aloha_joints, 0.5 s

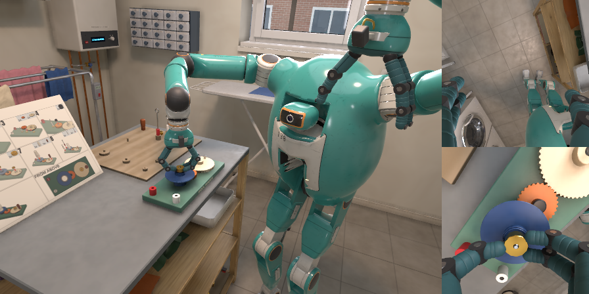R joints 85 61 -77 103 91 -80 -99, 460 -195 76, -1 2 -100, -93 38 1, 19, tips 0 -19 129, 12 19 131, -12 16 131. L joints 116 79 -66 96 118 -115 141, 395 279 404, 0 0 -100, 0 -100 0, 126, tips 0 75 145, 12 -74 147, -12 -74 147. Torso joints 480. Base. Camera 899 482 540, -61 -67 -42, -76 65 5
[2.021, 1.375, -1.152, 1.668, 2.067, -2.007, 2.455, 1.00, 0.000, 0.075, 0.145, 0.012, -0.074, 0.147, -0.012, -0.074, 0.147, 1.482, 1.072, -1.342, 1.792, 1.588, -1.397, -1.722, 0.15, 0.000, -0.019, 0.129, 0.012, 0.019, 0.131, -0.012, 0.016, 0.131, 0.480, 0.000, 0.000, 0.000]

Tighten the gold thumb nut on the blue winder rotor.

[2.023, 1.378, -1.151, 1.672, 2.069, -2.008, 2.457, 1.00, 0.000, 0.075, 0.145, 0.012, -0.074, 0.147, -0.012, -0.074, 0.147, 1.485, 1.081, -1.347, 1.803, 1.592, -1.396, -0.642, 0.04, 0.000, -0.015, 0.127, 0.012, 0.013, 0.128, -0.012, 0.011, 0.128, 0.480, 0.000, 0.000, 0.000]
